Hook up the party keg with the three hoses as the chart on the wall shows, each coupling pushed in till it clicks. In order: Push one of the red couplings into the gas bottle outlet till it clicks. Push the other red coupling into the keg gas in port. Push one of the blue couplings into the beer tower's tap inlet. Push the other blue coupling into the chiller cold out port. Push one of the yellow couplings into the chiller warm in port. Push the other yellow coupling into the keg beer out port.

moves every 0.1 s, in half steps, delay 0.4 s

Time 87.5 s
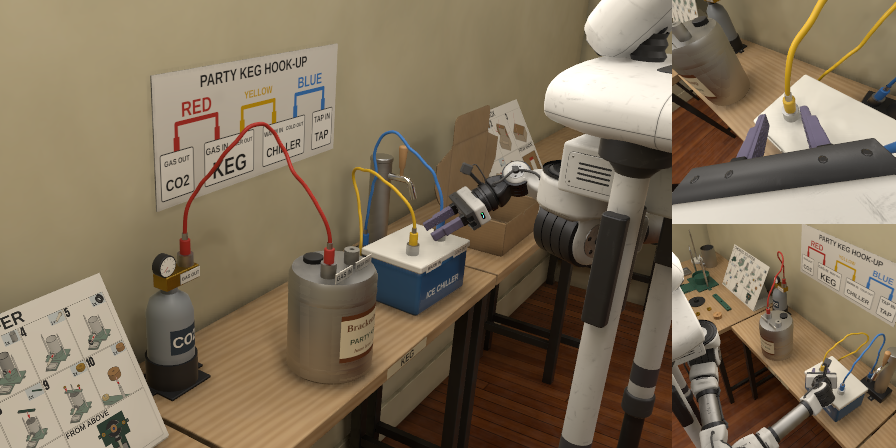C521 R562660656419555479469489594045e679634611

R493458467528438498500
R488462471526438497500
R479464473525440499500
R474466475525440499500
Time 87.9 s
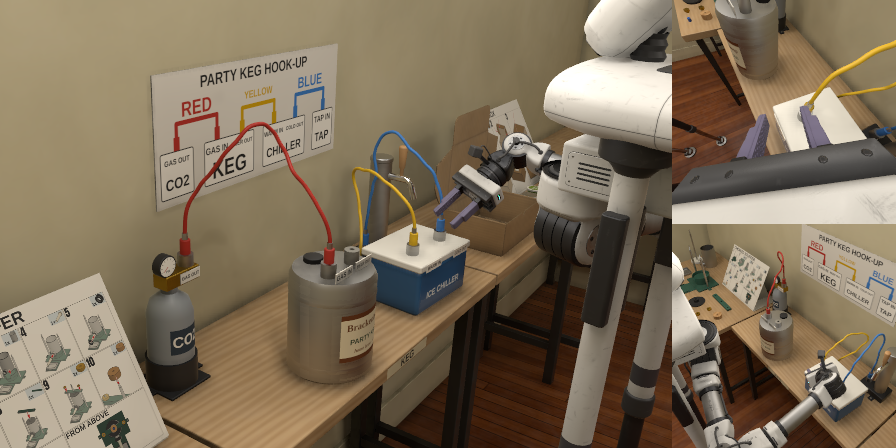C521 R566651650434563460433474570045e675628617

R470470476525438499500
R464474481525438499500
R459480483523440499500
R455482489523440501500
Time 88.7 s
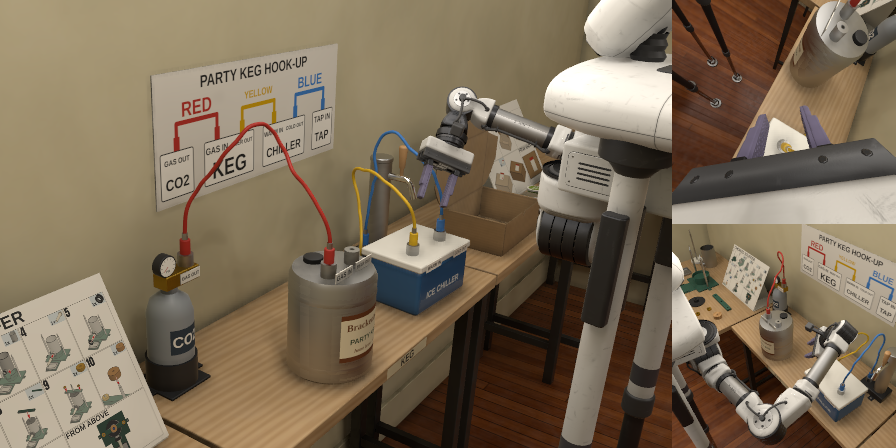C521 R554638641478582447408464483045e648614639

R447522503517438499500e408452514
R448534505515436498500e407468511
R447544509514436496500e403478508
R446550513514436496500e404492506
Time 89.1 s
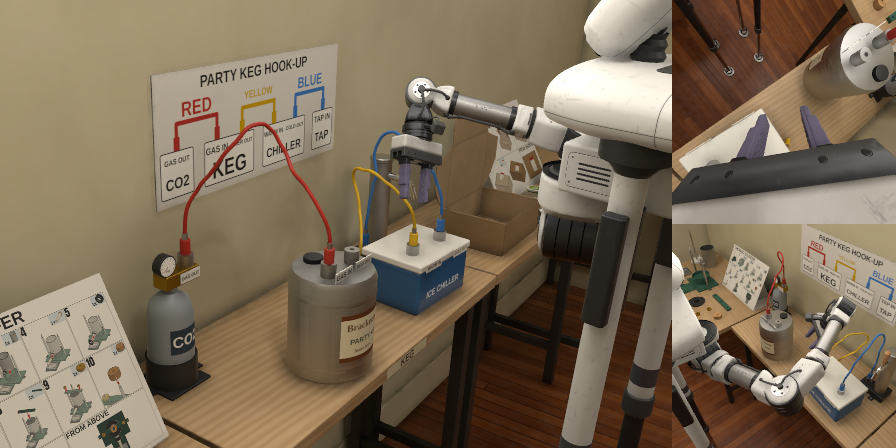C521 R544639640501589454425470441045e630600644

R447556517512436495500e405498502
R446558519510436495500e409494495
R445560523510436495500e408502493
R445562523512436495500e414516493
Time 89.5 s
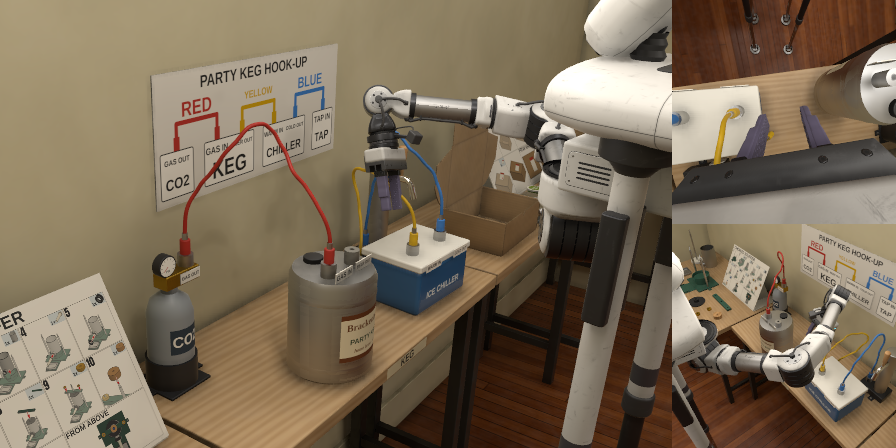C521 R533647642521593469459479411045e610596646

R444566525512436495500e421520491
R442566524510436495500e420504482
R442564524511436493500e423504479
R442560524511438493500
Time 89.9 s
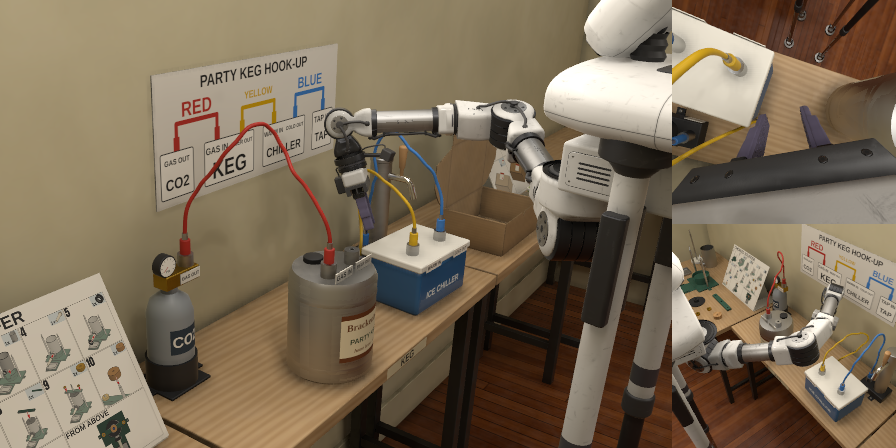C521 R522659646535593488502487401045e591597645

R447556524508444494500
R454550520508452494500
R464538516507462496500
R471528512506470495500
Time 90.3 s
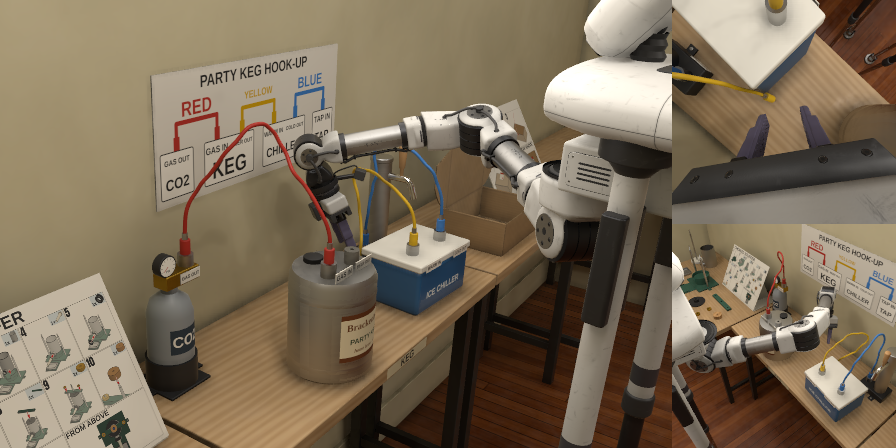C521 R510672651540591512544492411045e576599641

R483518509502482499500
hold
hold
R501498498500500500500
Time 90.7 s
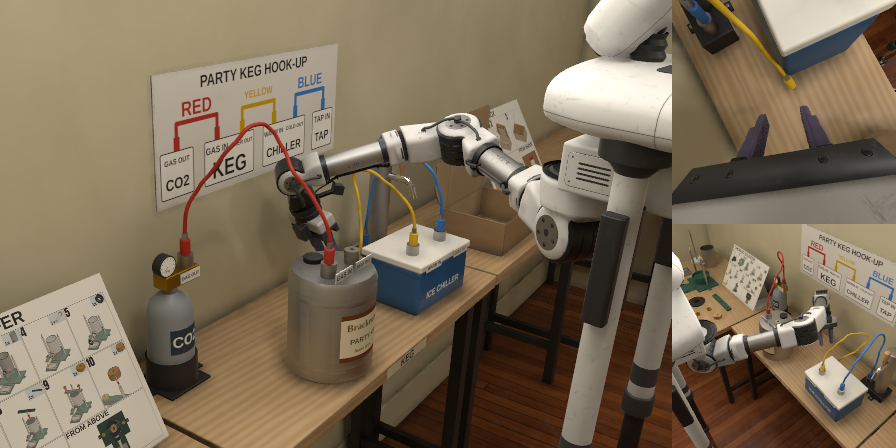C521 R502680654538588528568494427045e567603638

hold
hold
hold
R518518503495498496500
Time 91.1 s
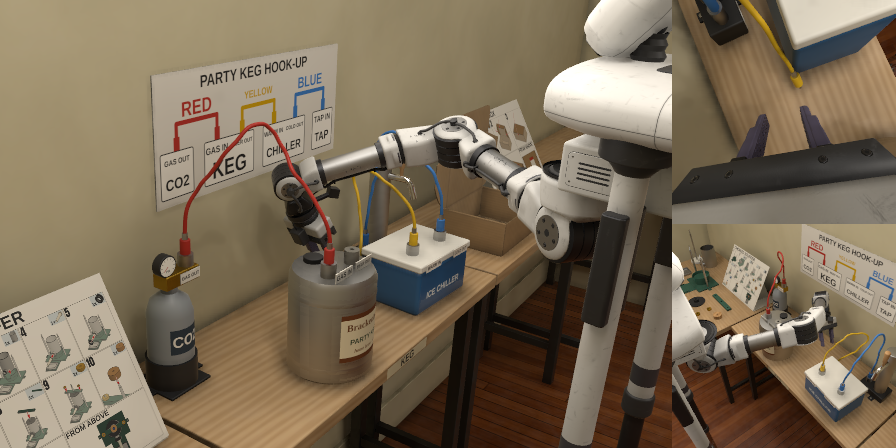C521 R502681655537588529570494429045e567604638

R536538505490496491500
R551554509486494485500
R553558510483492480500
R552558514483492480500
R548554515486494483500
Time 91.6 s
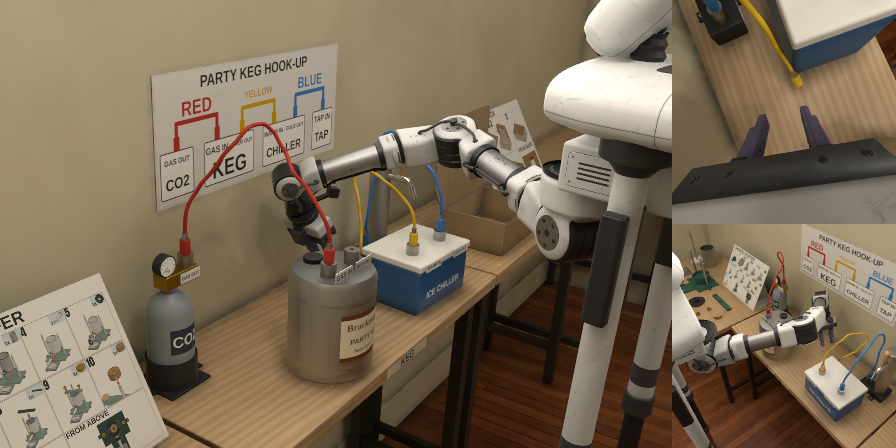C521 R504684655539588528571491430045e568606639

R539546516492496491500
R531538516495498496500
R521530513
R515522511
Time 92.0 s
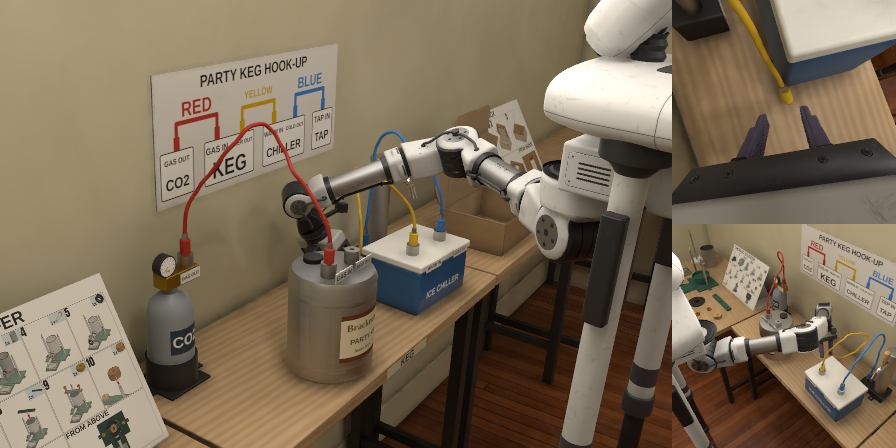C521 R514695657549585520572474435045e571613641

R509512505
R503504503
hold
hold
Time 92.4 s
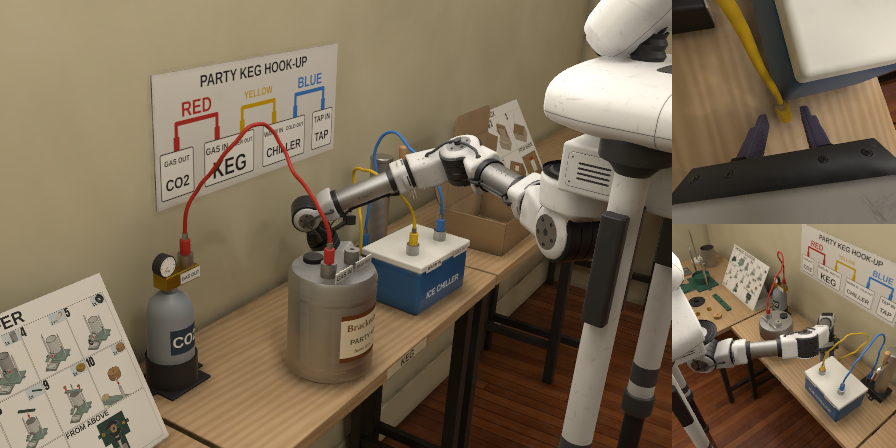C521 R520703660551584518572470437045e573616642

hold
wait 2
R500500500500500500460
R500500500500500500460
R500500500500500500460
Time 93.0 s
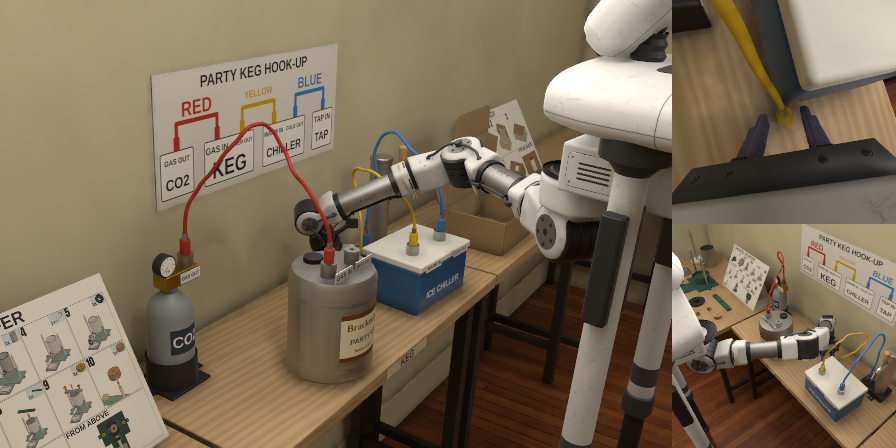C521 R521704661551584518572470437045e573616642

hold
R500500500500500500469
hold
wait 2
R488490498503498503500
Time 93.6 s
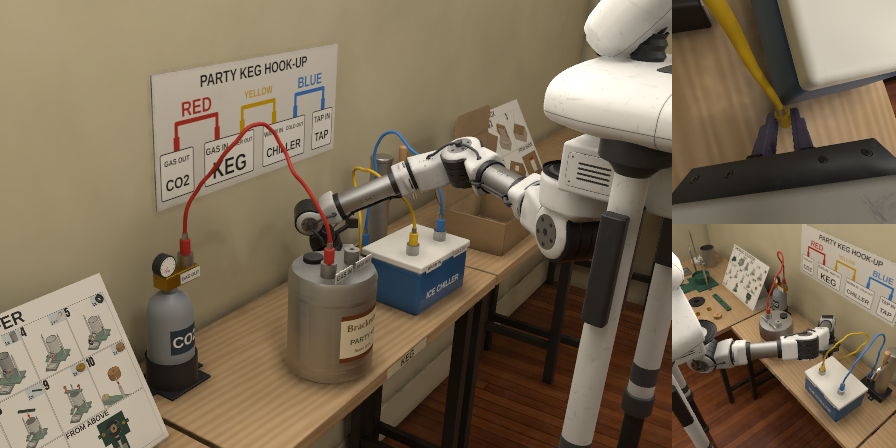C521 R521704661551584518572470437018e573616642

R468470496507494511500
R444452512511486518500
R425444540516478524500
R429434562517472526500
R453416571518466524500
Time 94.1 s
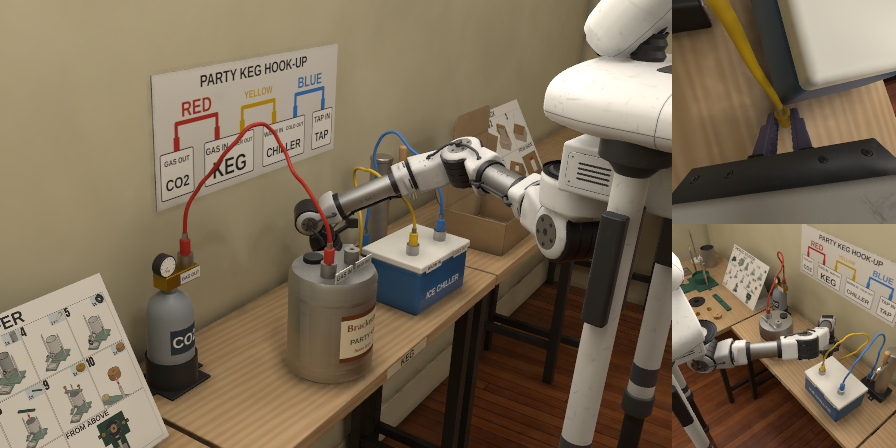C521 R519702660549585520573472437018e573614642

R480400544515462519500
R495392490512460514500
R502398440510462507500e559424497
R510408413510464503500e556452500
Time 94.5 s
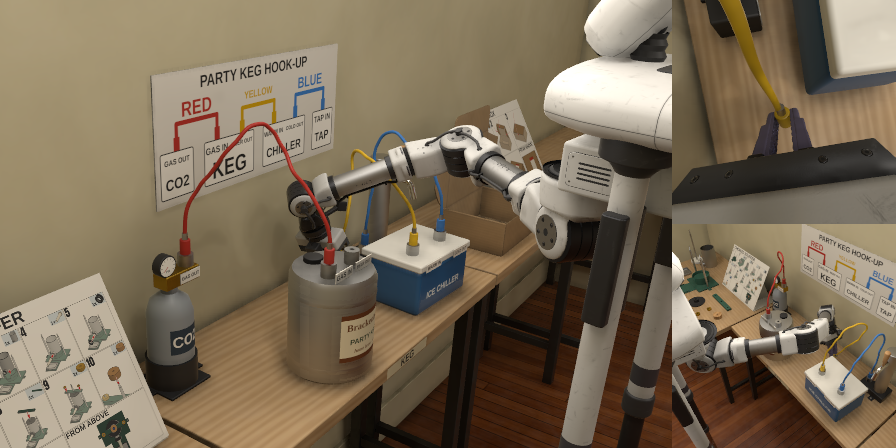C521 R506690669531588535585491448018e574605642

R515418402508468502500e552486508
R518422399506470502500e545484503
R519426397506470500500e532492504
R522430394508470500500e523486499
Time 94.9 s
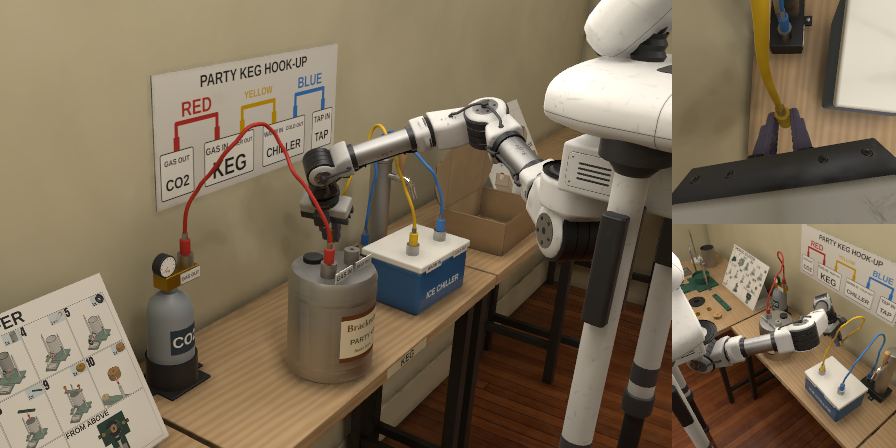C521 R505669665511587549596503473018e587591642

R523434392508472500500e516478495
R525434391508472500500
R524436388510470501500
R522440387511470503500
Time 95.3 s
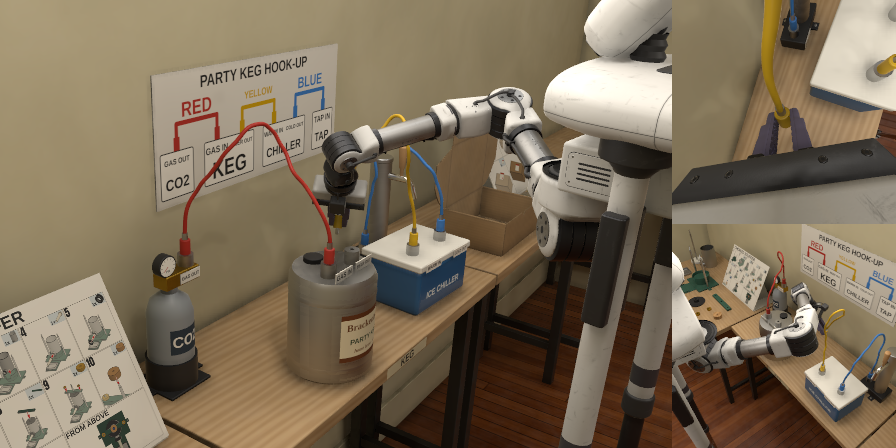C521 R508653645498584554600506496018e595588643

R518450386516470503500e471478487
R514458385520468502500e443494487
R502480396528472504500e420484474
R488506415534478504500e403466456
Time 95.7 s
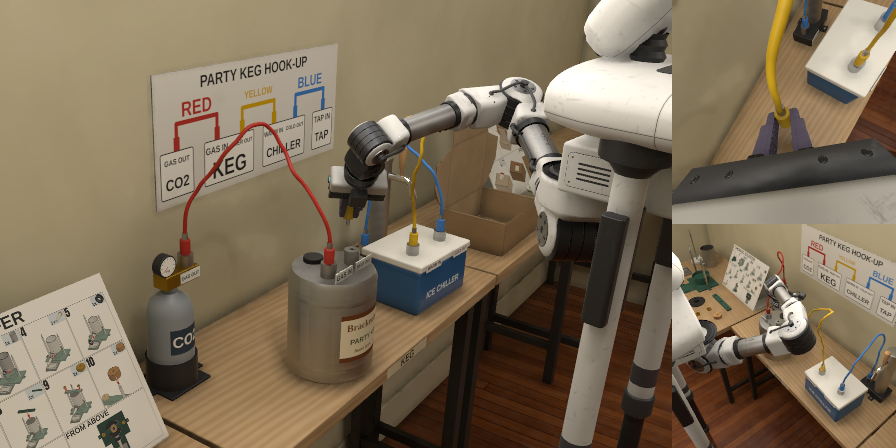C521 R513639622484580558598507517018e596580639

R483526445534486504500
R487534475530492503500
R493528496522496503500
hold
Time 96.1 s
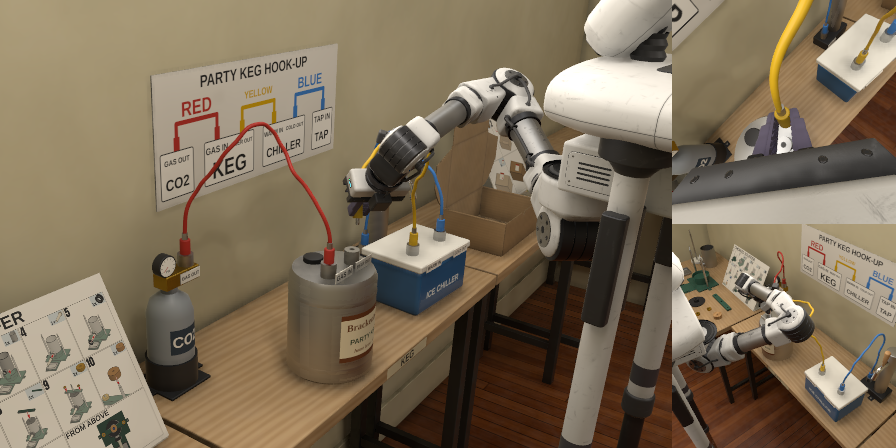C521 R515633601469569566592505538018e581576633

hold
hold
R500500500
R500500500502500501500
